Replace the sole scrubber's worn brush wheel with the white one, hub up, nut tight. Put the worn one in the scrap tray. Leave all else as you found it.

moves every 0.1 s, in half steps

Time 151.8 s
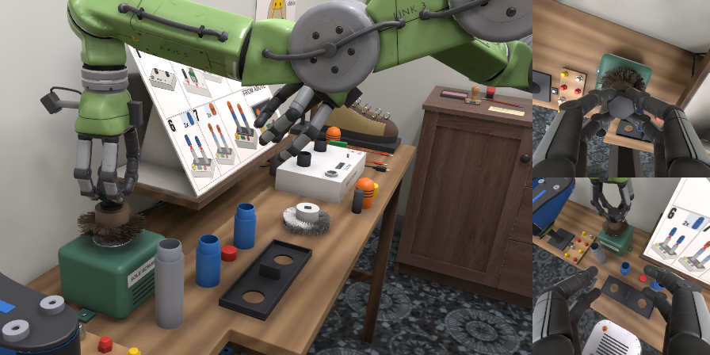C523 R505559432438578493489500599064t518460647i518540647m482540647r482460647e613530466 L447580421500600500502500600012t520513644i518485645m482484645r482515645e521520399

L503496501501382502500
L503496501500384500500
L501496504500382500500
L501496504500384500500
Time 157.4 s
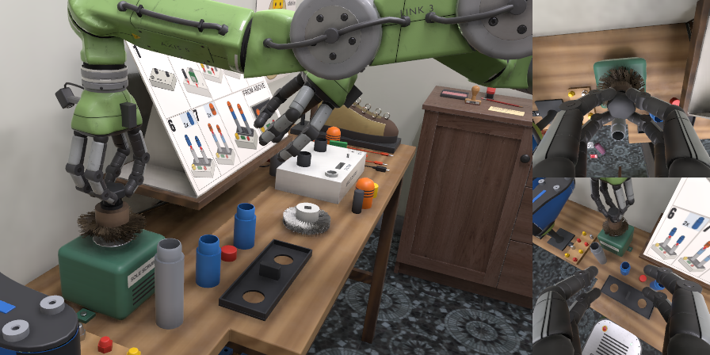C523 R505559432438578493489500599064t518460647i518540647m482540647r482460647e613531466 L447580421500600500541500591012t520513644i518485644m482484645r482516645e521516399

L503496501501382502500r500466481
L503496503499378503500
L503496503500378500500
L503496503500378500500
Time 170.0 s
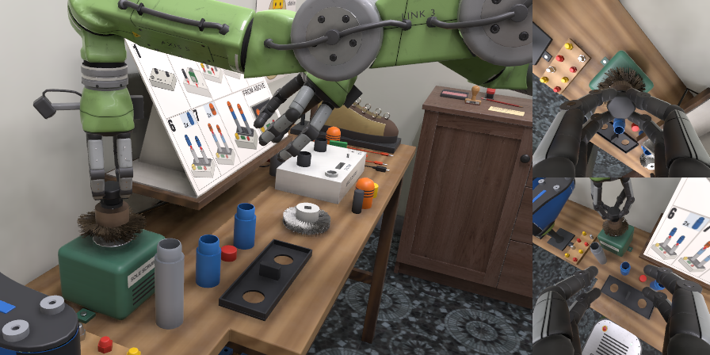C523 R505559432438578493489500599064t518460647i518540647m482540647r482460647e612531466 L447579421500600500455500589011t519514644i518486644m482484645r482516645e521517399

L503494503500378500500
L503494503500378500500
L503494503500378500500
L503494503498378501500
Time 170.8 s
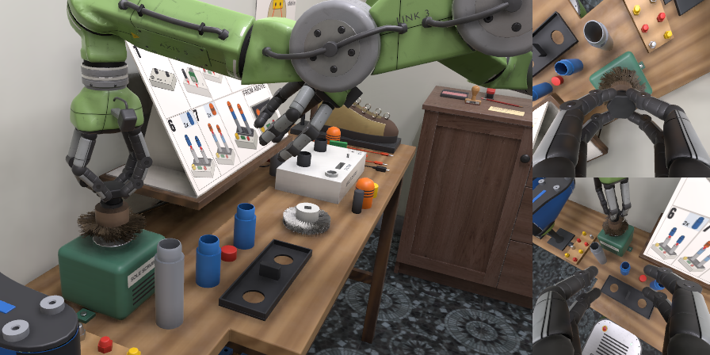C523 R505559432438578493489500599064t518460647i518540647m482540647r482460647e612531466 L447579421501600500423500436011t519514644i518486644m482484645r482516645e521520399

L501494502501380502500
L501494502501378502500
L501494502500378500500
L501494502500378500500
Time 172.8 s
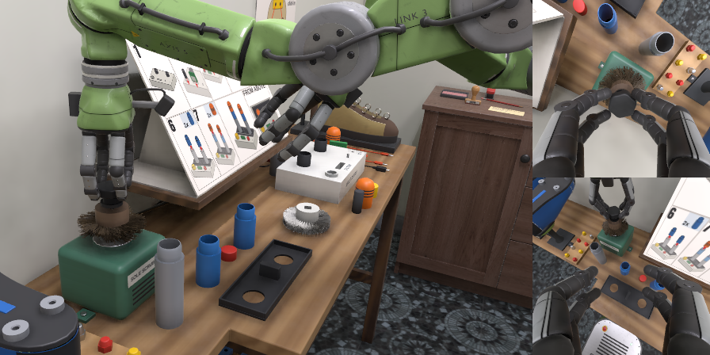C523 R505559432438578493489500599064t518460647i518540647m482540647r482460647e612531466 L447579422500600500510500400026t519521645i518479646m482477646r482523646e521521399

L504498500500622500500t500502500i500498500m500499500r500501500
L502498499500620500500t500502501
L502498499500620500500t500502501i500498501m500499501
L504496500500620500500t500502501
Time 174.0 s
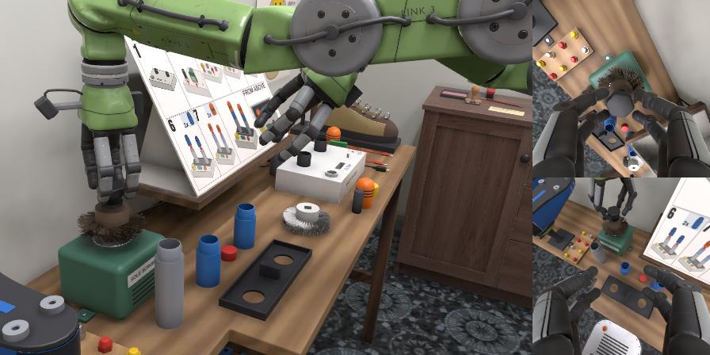C523 R505559432438578493489500599064t518460647i518540647m482540647r482460647e612531466 L447579422501600500458500591033t519525647i518475647m482475647r482525646e521515399

L504498499501620502500e500496500
L503498501501620502500t500494500i500506500m500506500r500495501
L504498500500620500500t500489500r500490501
L504498500500594500500t500493500i500506500m500506500r500489500
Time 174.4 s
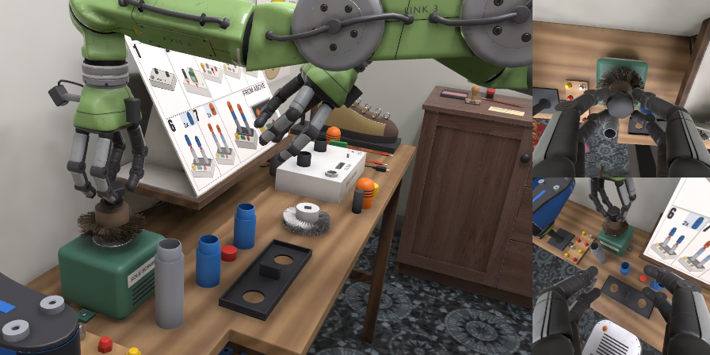C523 R505559432438578493489500599064t518460647i518540647m482540647r482460647e612531466 L447579421500600500544500590025t519520647i518479647m482479647r482522647e521514399

L503498501500546500500t500495500i500506500m500506500r500494500
Lt500499499i500502499m500502499r500498499
L502498499t500489495i500517493m500517493r500484493
Lt500480490i500529485m500530485r500470485
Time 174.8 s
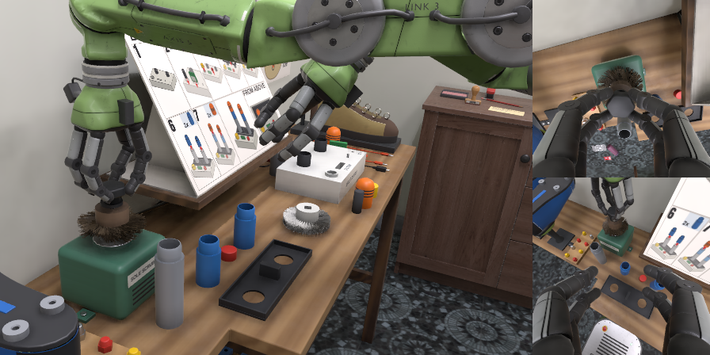C523 R505559432438578493489500599064t518460647i518540647m482540647r482460647e612531466 L447579421500600500561500579018t519516646i518482647m482482647r482517647e521513399

Lt500476488i500535481m500535481r500465480
Lt499478490i500531484m500532484r500467483
L503496501501474502500t499483492i500526488m500526487r500472486
L503494501500426500500i500525489m500526488r500473487
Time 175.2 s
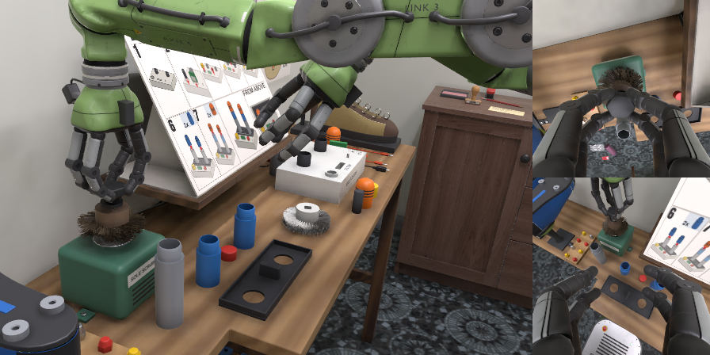C523 R505559432438578493489500599064t518460647i518540647m482540647r482460647e612531466 L447579421500600500556500583013t519513645i518484646m482484646r482515646e521514399

L503494501500392500500t499483492i500526488m500527487r500472486
L503494501500380500500i500526488m500526488r500473487
L503494501498380501500t499481491i500529485m500529485r500470484
L503494501498378501500t499479490i500531484m500532483r500468483
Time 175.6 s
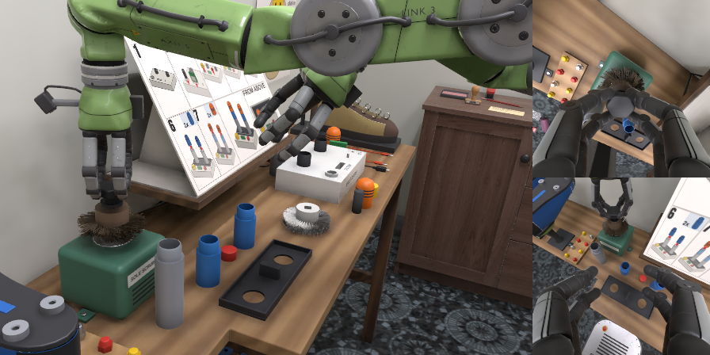C523 R505559432438578493489500599064t518460647i518540647m482540647r482460647e612531466 L447579421501600500476500597014t519513645i518484646m482483646r482515646e521516399

L504494500501378502500t499479489i500532482m500533482r500467481
L504494500501378502500i500532483r500468482
L504494500500380500500t499480490i500531484m500531483r500468483
L505494502500380500500
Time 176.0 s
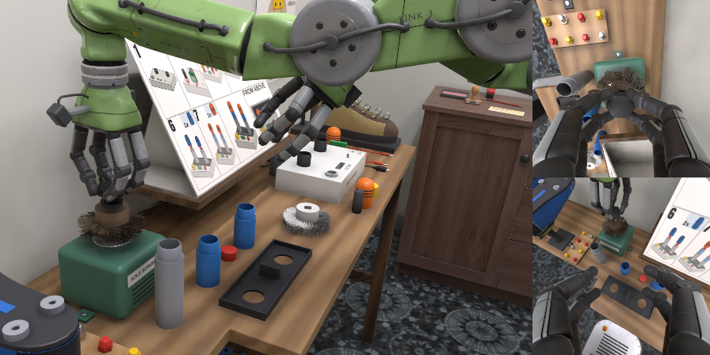C523 R504559432438578493489500599064t518460647i518540647m482540647r482460647e612531466 L447579421500600500409500542013t520513645i518484646m482484646r482515646e521518399

L505494502500378500500
L505494502500378500500i500530484m500530484r500469483
L503494503500380500500
L503494503500380500500
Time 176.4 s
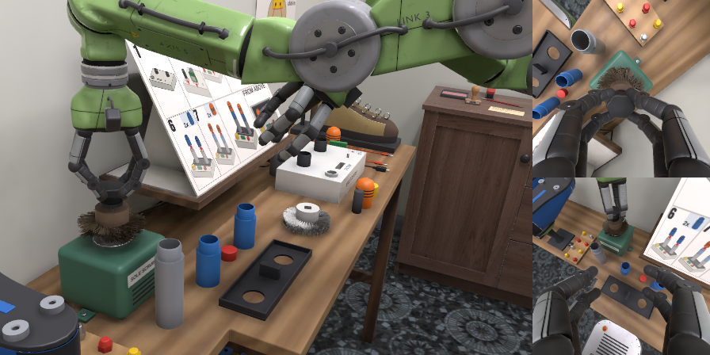C523 R505559432438578493489500599064t518460647i518540647m482540647r482460647e612531466 L447579421500600500411500455013t520513645i518484646m482484646r482515646e521520399

L503494503500380500500
L503494503500378500500
L503494503500378500500t498481491i501529485r501469484
L503494503500378500500
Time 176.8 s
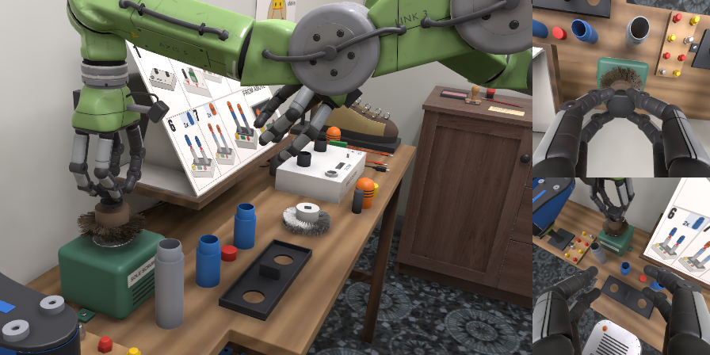C523 R505559432438578493489500599064t518460647i518540647m482540647r482460647e612531466 L447579421500600500480500402014t520513645i518484646m482484646r482515646e521521399

L503494503500380500500
L503494503500380500500
L503494503500380500500i501529486m501529485r501470484
L503494501501380502500
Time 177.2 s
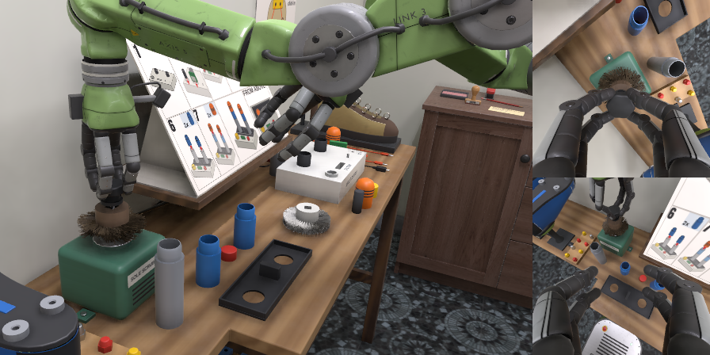C523 R505559432438578493489500599064t518460647i518540647m482540647r482460647e612531466 L447578421500600500563500423014t519514646i518484646m482484646r482515646e521521399

L503494501501378502500
L503494501500378500500t499481491i501528486m501529486r501471485
L503494501500406500500
L503496501500454500500
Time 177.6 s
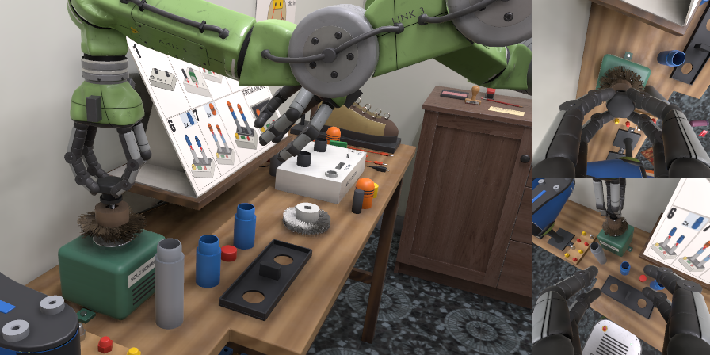C523 R505559432438578493489500599064t518460647i518540647m482540647r482460647e612531466 L447577421500600500600500495014t519514646i518484646m482484646r482515646e521522399

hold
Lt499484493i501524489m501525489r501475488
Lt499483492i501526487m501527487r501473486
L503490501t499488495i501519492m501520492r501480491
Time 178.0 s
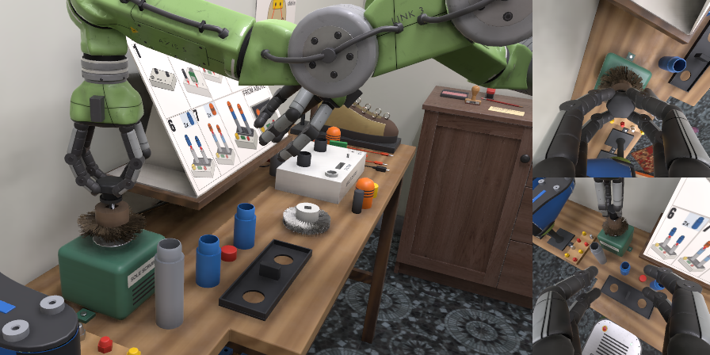C523 R505559432438578493489500599064t518460647i518540647m482540647r482460647e612531466 L447577421500600500600500500014t519514646i518484646m482483646r482515646e521521399

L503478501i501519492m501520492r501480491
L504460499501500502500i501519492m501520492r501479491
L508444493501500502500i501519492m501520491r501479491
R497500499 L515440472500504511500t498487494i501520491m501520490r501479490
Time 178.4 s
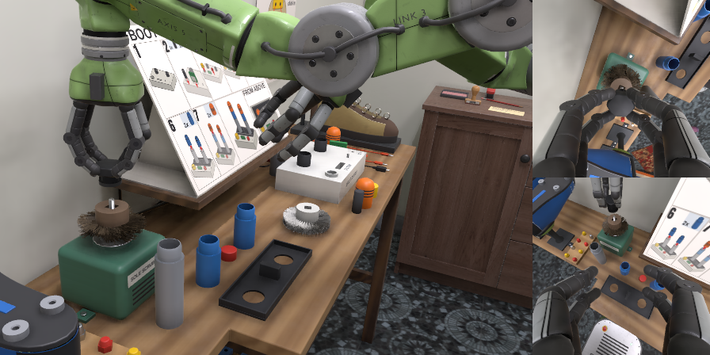C523 R504559433438578493489500599064t518460647i518540647m482540647r482460647e612531466 L447568420498600500600502499014t519514646i518484646m482484646r482515646e521521398

R483500496e477512492 L526450442500508522500t498485493i501522490m501523489r501476489
R464502491501502502500e459514484 L537466416500510528500t498483492i501525488m501525488r501474487
R443504486501504502500 L543476403499510530500t499482491i501526487m501527487r501472486
R427508484501506502500 L544482400498510533500i501526487m501527487r501472486
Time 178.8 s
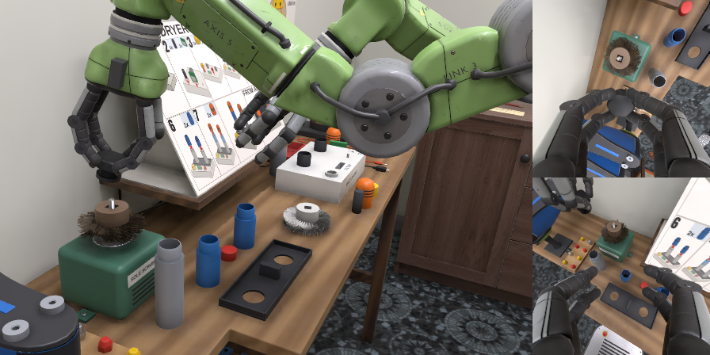C523 R495560431437578495491500600064t518460647i518540647m482540647r482460647e605533463 L454561403476597502597524492013t519513645i518485646m482484646r482515646e533535390

R413510483499506503500 L544484400498510533500i501526487m501527487r501472486
R406510482499506503500 L542482401496512534500t498483492i501526487m501527487r501473486
R404510483499506503500 L541482404495512535500i501526487m501527487r501472486
R404508483500506504500 L541484408496510532500i501526487m501527487r501472486
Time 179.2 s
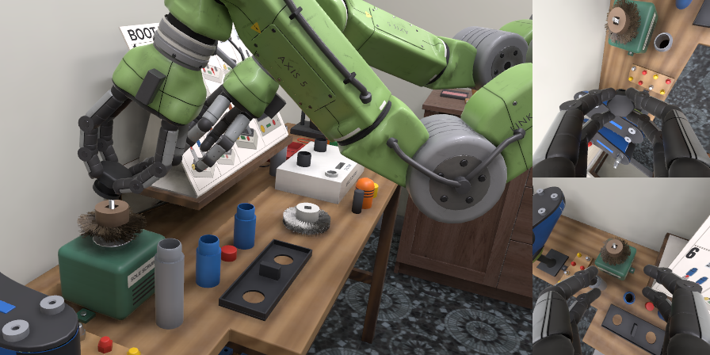C523 R474563427437577498496500600064t518460647i518540647m482540647r482460647e587529456 L461557382452588504586548484012t520513645i518485646m482484646r482515646e551547379

R404508483500506504500 L536486419496508527500i502526487m502527487r502472486
R404508483498506505500 L528486437496506523500i502526487m502527487r502472486
R404508483498506505500 L521490457498504516500t498485493i502522489m502523489r502476488
R414514485500506504500 L514496475497502510500t498487494i502520491m502521491r502478490
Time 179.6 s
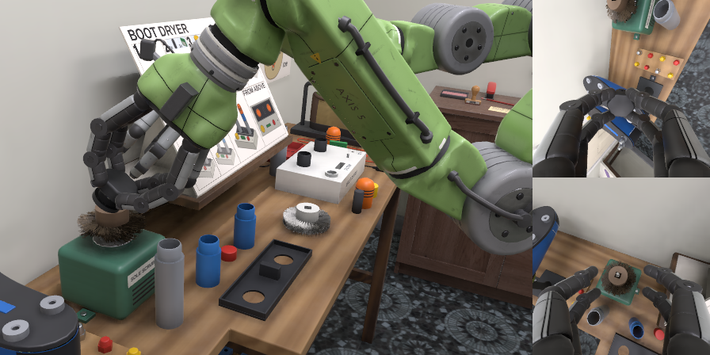C523 R453566423435576501501500600064t518460647i518540647m482540647r482460647e569521450 L466554369440579505577560480013t519513645i518485646m482484646r482515646e563553374

R428524488500504504500 Lt498488495i502518492m502519492r502480491
R453528491 Li502518492m502519492r502480491
R481526497499502503500 Li502519492m502520491r502479491
R501520502 Li502518492m502519491r502480491
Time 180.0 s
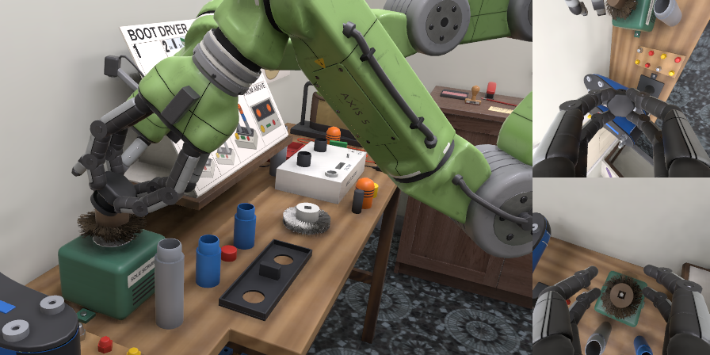C523 R444572421435576502503500600064t518460647i518540647m482540647r482460647e558514446 L466555368439579505577561479013t519514646i518484646m482484646r482515646e564554374

R507512501 Li502518492m502519491r502480491
Li502518492m502519491r502480491
Li502518492m502519492r502480491
Li502518492m502519492r502480491
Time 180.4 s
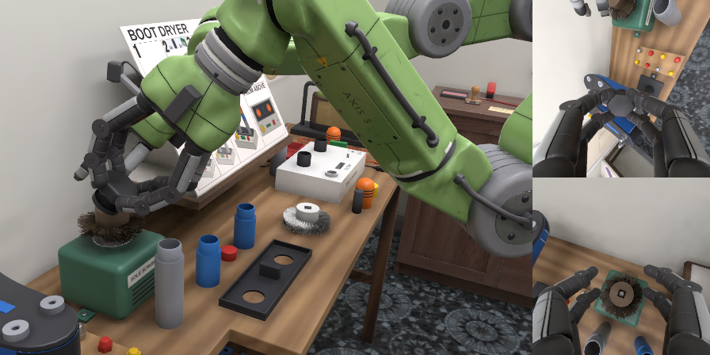C523 R444573421434575502503500600064t518460647i518540647m482540647r482460647e558515446 L466554368439579505577561479013t519514646i518484646m482484646r482515646e564554374

Li502519492m502520492r502479491
Li502519492m502520492r502479491
Li502519492m502520491r502480491
Li502518492m502520491r502480491
R505496502 Li502518492m502520491r502480491
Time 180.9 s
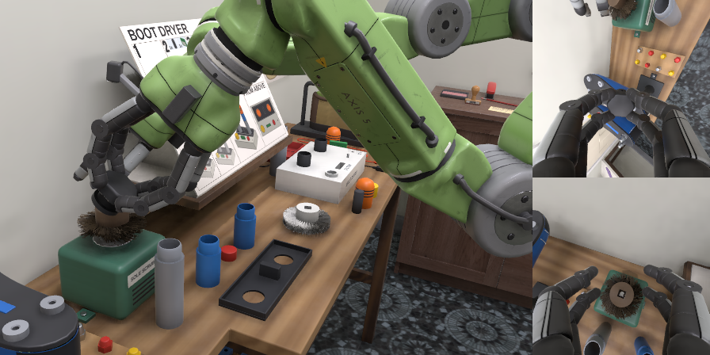C523 R444573421434575502503500600064t518460647i518540647m482540647r482460647e558515446 L466554368439579505577561479013t519514646i518484646m482484646r482515646e564554374

Li502518492m502519491r502480491
Li502518492m502519491r502480491
Li502518492m502519491r502480491
Li502519492m502520492r502480491
R503500501t500501500i500499500m500499500r500501500 Lt498487494i502519492m502520492r502479491
R503512501 Li502519492m502520492r502479491
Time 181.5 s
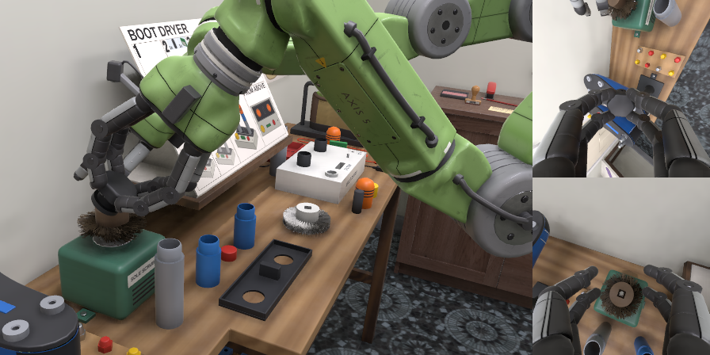C523 R444573421434575502503500600064t518460647i518540647m482540647r482460647e558515446 L466554368439579505577561479013t519514646i518484646m482484646r482515646e564554374

R505526502t500502500i500498500m500498500r500502500 Li502519492m502520491r502479491
R505538502t500505499i500493499m500493499r500507499 Li502519492m502520491r502480491
R503544501t500502500i500498500m500498500r500502500 Li502518492m502520491r502480491
R503540501t500506500i500494500m500494500r500506500 Li502518492m502520491r502480491
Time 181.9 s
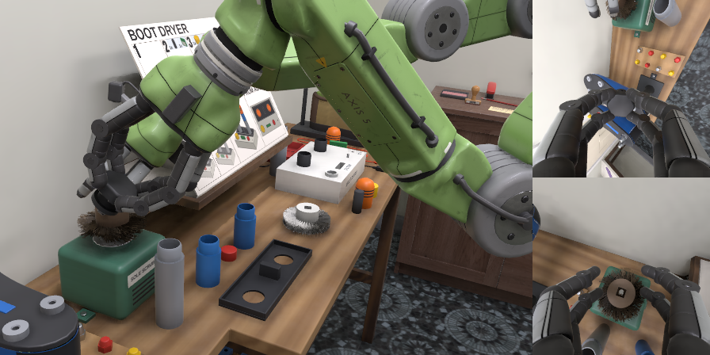C523 R445581421434575502503500600055t518464646i518535646m482535646r482465646e557517446 L466554368439579505577561479013t519514646i518484646m482484646r482515646e564554374

R503530501t500510500i500495500m500495500r500505500 Li502518492m502520491r502480491
R505516502t500510500 Li502519492m502520491r502480491
Rt500505500i500495500m500495500r500505500 Li502519492m502520491r502480491
Rt500502500i500495500m500495500r500505500 Li502519492m502520491r502480491
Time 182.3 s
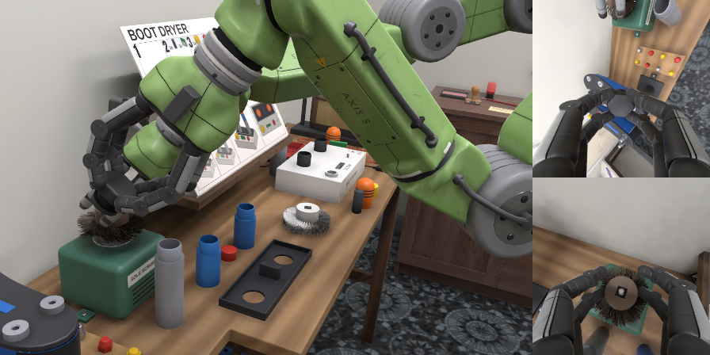C523 R444585421434575502503500600041t518473646i518531646m482531646r482468647e556517446 L466554368439579505577561479013t519514646i518484646m482484646r482515646e564554374

Ri500495500m500495500r500500501 Li502519492m502520491r502480491
Rt500508498i500490497m500489497r500511497 Li502518492m502520491r502480491
Rt500516495i500479493m500477493r500524493 Li503518492m502520491r502480491
Rt500519493i500475490m500471489r500531489 Li503518492m503520491r503480491
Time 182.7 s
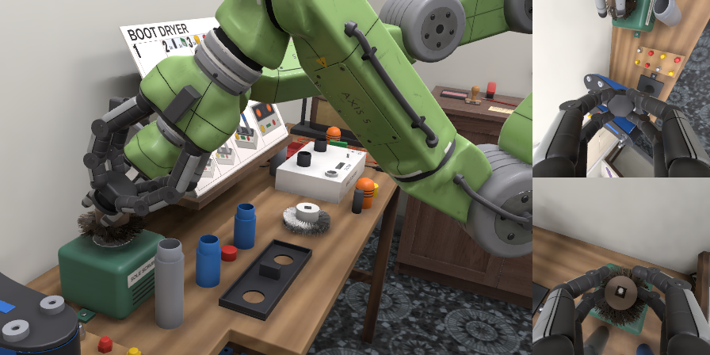C523 R445585421434575502503500600024t518480645i518520644m482529646r482470646e556517446 L466554369439579505577561479013t519514646i518484646m482484646r482515646e564554374

R503484501t500494502i500506502m500497500r500505500 Li503519492m503520491r503480491
R503466501 Li503519492m503520491r503480491
R503442501t500485505i500518507m500496500r500505500 Li503519492m503520491r503480491
R508430503m500494500r500507500 Li503518492m503520491r503480491
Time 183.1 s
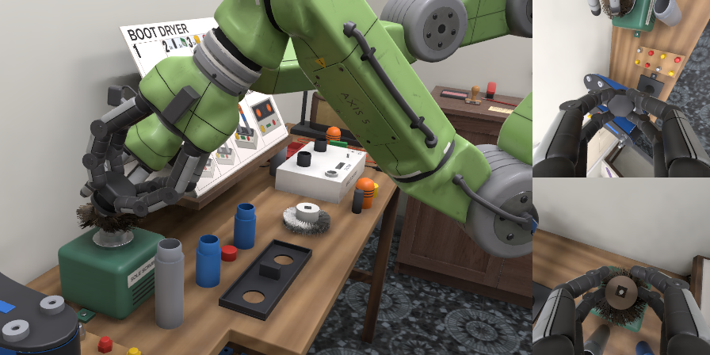C523 R444581421434575502503500600028t518477646i518521645m482530647r482470647e558517446 L466554368439579505577561479013t519514646i518484646m482484646r482515646e564554374

R519422505r500508499 Li503518492m503520491r503480491
R535428507499502498500m500492499r500508499 Li503518492m503520491r503480491
R565452512499508496500r500509498 Li503519492m503520491r503480491
R595480522499512496500m500490498r500509498 Li503519492m503520491r503480491
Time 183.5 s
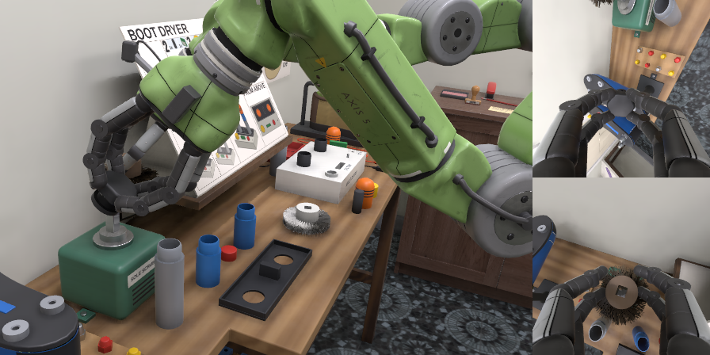C523 R452565423435576503505501600035t518474647i518526647m482530648r482470648e566519448 L466554368439579505577561479013t519514646i518484646m482484646r482515646e564553374

R610496531499516496500r500510498 Li503519492m503520491r503480491
R605498542500520496500m500489498r500511498 Li503518492m503520491r503480491
R595498559500524494500m500488497r500511497 Li503518492m503520491r503480491
R583500572500528494500r500512497 Li503518492m503520491r503480491
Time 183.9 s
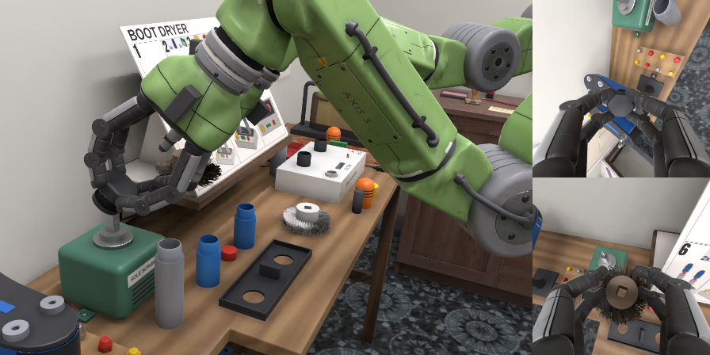C523 R474565432438577510518502598035t518474647i518526647m482530648r482471647e584528454 L466554368439579505577561479013t519514646i518484646m482484646r482515646e564553374

R570500584500530494500m500487497 Li503518492m503520491r503480491
R560500590500532494500m500486496r500513497 Li503519492m503520491r503480491
R549500590499534496500 Li503519492m503520491r503480491
R542500589500534496500m500485496r500514496e523496521 Li503518492m503520491r503480491e500502500
